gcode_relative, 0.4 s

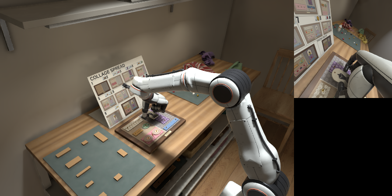R 680 -150 53, 7 0 -100, 0 -100 0, 24, tips 24 36 155, 24 98 156, 9 64 89, -15 61 80, -31 59 72. Base. Camera 76 600 790, 54 -64 -54, -75 -66 3

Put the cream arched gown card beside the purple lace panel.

G91 G1 X7.5 Y-34.2 Z-10.4 A0.0 B0.0 C0.0 S8.9
